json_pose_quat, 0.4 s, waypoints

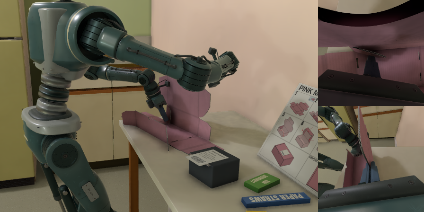R 510 -131 997, -1 82 -57, 100 3 2, 2. L 472 42 811, 38 -18 -91, -26 -96 8, 0. Base. Camera -373 -1259 1320, 51 82 -28, 85 -53 1
{"right": {"position": [0.510, -0.131, 0.997], "rotation": [0.326, -0.611, -0.641, -0.330], "gripper": 0.002}, "left": {"position": [0.472, 0.042, 0.811], "rotation": [0.068, 0.970, -0.120, 0.202], "gripper": 0.000}, "base": [0.000, 0.000, 0.000]}

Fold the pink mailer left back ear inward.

{"right": {"position": [0.509, -0.130, 0.991], "rotation": [0.330, -0.612, -0.641, -0.325], "gripper": 0.000}, "left": {"position": [0.414, 0.113, 0.813], "rotation": [0.063, 0.969, -0.137, 0.193], "gripper": 0.001}}
